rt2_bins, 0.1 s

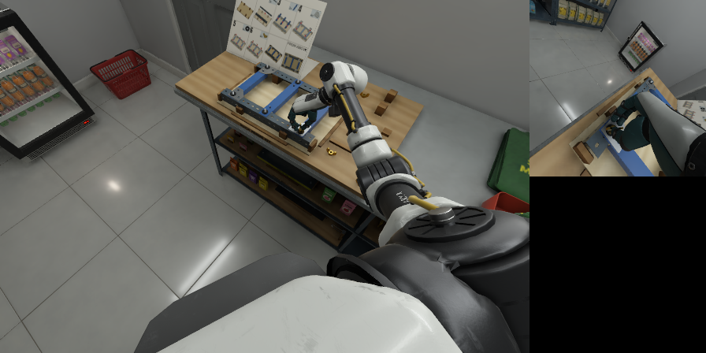R 528 -401 103, 1 0 -100, 69 73 0, 7, tips 14 39 122, 23 61 125, 6 62 125, -9 40 65, -21 39 59. Base. Head -26 57. Camera 56 -35 709, 48 -23 -84, -44 -90 0

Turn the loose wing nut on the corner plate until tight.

0 128 128 128 128 128 128 203 128 126 129 128 128 128 128 128 128 128 128 128 128 128 128 128 128 128 128 128
